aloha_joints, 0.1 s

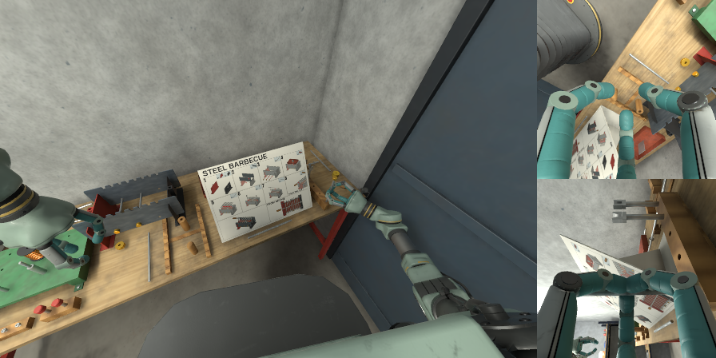R joints 11 35 -3 64 -63 61 -90, 569 -348 933, 78 63 -2, -33 38 -86, 2, tips 0 -6 130, 6 3 130, -12 7 132. L joints 68 73 -51 131 -136 138 86, 340 356 1128, 0 1 -100, 15 99 0, 33, tips 0 25 147, 21 -12 146, -22 -13 146. Torso joints 486. Base. Camera 104 -13 1523, 69 -11 -72, -16 -99 0
[1.188, 1.273, -0.897, 2.284, -2.365, 2.400, 1.497, 0.24, 0.000, 0.025, 0.147, 0.021, -0.012, 0.146, -0.022, -0.013, 0.146, 0.189, 0.605, -0.047, 1.125, -1.106, 1.065, -1.572, 0.01, 0.000, -0.006, 0.130, 0.006, 0.003, 0.130, -0.012, 0.007, 0.132, 0.486, 0.000, 0.000, 0.000]

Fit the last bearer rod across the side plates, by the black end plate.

[1.188, 1.273, -0.897, 2.285, -2.365, 2.400, 1.497, 0.23, 0.000, 0.025, 0.147, 0.021, -0.012, 0.146, -0.022, -0.012, 0.147, 0.181, 0.613, -0.045, 1.155, -1.107, 1.046, -1.545, 0.12, 0.000, 0.012, 0.115, -0.017, -0.010, 0.105, 0.015, -0.009, 0.104, 0.486, 0.000, 0.000, 0.000]
